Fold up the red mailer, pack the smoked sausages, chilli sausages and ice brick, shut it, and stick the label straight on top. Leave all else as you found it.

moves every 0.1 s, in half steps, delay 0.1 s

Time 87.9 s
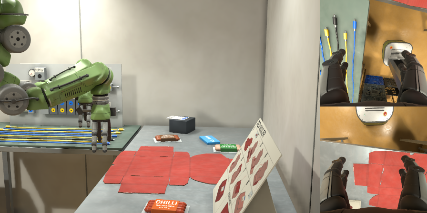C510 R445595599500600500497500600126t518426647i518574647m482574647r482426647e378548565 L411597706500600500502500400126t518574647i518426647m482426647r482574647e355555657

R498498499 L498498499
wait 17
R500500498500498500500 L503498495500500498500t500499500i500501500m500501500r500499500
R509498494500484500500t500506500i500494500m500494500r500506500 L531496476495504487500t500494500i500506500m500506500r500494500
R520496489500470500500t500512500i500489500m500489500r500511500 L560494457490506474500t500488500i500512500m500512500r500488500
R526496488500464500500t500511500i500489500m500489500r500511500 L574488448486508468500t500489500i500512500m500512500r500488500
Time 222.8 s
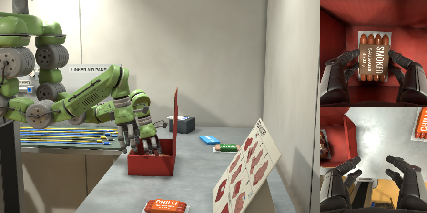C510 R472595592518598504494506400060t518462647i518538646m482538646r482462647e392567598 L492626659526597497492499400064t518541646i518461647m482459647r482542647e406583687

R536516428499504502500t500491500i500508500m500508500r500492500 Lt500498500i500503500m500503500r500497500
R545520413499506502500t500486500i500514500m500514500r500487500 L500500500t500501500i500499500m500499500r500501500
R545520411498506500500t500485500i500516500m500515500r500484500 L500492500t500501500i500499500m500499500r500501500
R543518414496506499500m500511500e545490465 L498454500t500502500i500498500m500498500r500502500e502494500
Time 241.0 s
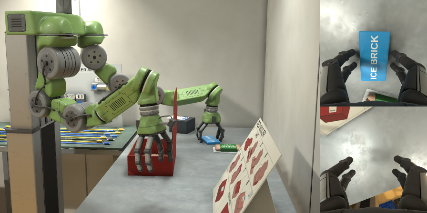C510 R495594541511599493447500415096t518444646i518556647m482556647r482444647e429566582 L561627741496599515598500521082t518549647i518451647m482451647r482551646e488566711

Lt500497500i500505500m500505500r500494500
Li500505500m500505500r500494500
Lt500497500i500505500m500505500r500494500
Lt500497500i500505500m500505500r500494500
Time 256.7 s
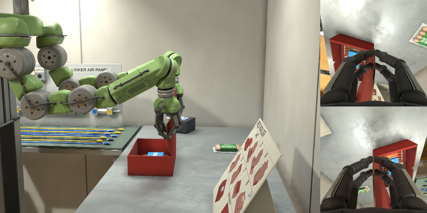C510 R506587604507598519408499539000t518493647i518507647m482507647r482493646e429553597 L513587687504598480597500524000t519508647i518494646m482492647r482506646e436548699

R482500510505538497500 L480498492495464497500
R482500510505538497500t500512495i500487494r500511495e477522506 L481498490495464497500
R484500512505536495500 L481500490495462495500
R485500514504536493500 L481500490495462495500t500491496i500512495m500514493r500488494
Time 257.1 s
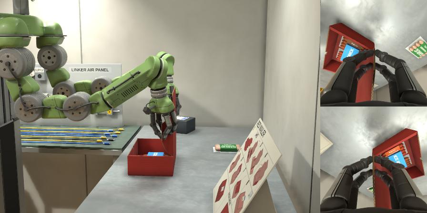C510 R503587606515597517422501563000t519493647i518507647m482507647r482493646e424560598 L510587686512597480587499549000t519508647i518494646m482492647r482506646e430556699

R485500514504536493500 L483498490495464495500
R485498514504536493500 L485498487495464495500
R485498516504536493500 L485500487494464493500
R487500515504538493500 L483500488494464493500
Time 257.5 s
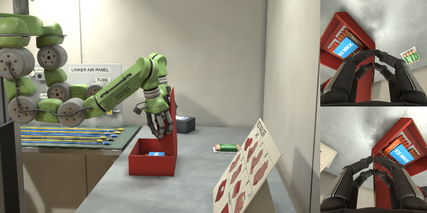C510 R500587608525596513445503584000t519494647i518507647m482507647r482493647e417568601 L506588683522596482567498574000t519508646i518494646m482492647r482506646e423564697

R487500515504538491500 L483500488494464493500
R488500517504536491500 L486500485494464491500
R490500517504536491500 L486500485496464491500
R490500517504536489500 L486500485496464491500
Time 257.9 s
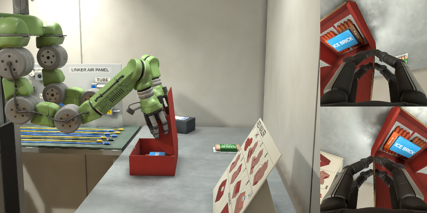C510 R498588611532594508467503594000t519494647i518507647m482507647r482493647e414572603 L504588681531594486548497588000t519508646i518494646m482492647r482507646e419570696

R490502517504536489500 L488500484494464491500
R492502516504534489500 L488500484494464491500
R492502516504534489500 L490500486495464489500
R492502518505534486500 L489502486493464487500
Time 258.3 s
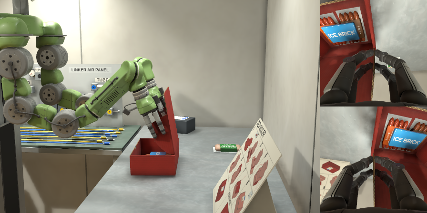C510 R496588614540592501494502600000t519494647i518507647m482507647r482493647e410577606 L502589678539592493522498597000t519508646i518494646m482492647r482507646e414575693

R490504517504532483500 L487504487492468485500
R482512512500524475500 L479510491494478477500
R473520508499512469500 L472518496495488468500
R468524505498504464500 L467522502496494464500
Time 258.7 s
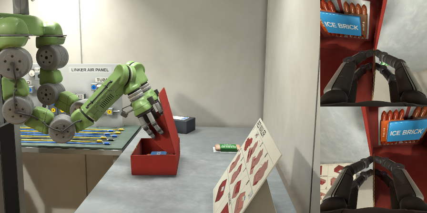C510 R495590617550586493516499599000t519494647i518507647m482507647r482493647e404584609 L499590676551586499500501600000t519508646i518494646m482492647r482507647e407582691

R470526503497502462500 L467524502497498462500
R472528503497500460500 L472526503497500462500
R474532502497500460500 L476530502495500462500
R477534499495500462500 L478532501497502460500
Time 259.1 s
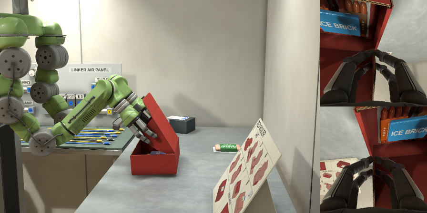C510 R489595618571570490517496598000t518494647i518507647m482507647r482493647e385596606 L494595676572570498498504600000t519508646i518494646m482493647r482507647e387594695

R479534499495498462500 L480532503499502459500
R479534499493496461500 L480532503499504461500
R482534500493496463500 L482530504499504463500
R488522501494496477500e457500482 L488520503500502475500e455510517
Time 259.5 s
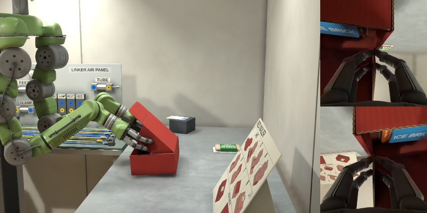C510 R485601618588547490515494599000t518494647i518507647m482507647r482493647e364601599 L490602676588547496501506600000t519508646i518494647m482493647r482507647e366599702

hold
hold
R500508500500500500500 Lm500515492
hold
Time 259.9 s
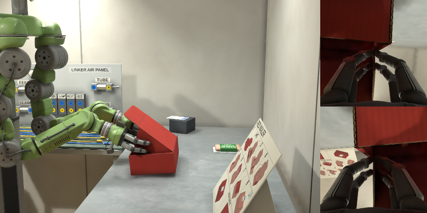C510 R484603618592538490513495599000t518494647i518507647m482507647r482492647e358602596 L489603677593537495503505600000t517507646i518494647m482492647r482507647e361601704

hold
R496506499t500509495i500489495m500489495r500509496
Rt500503499i500496499m500496499r500503499
R496506499t500499500i500501500m500501500r500499500
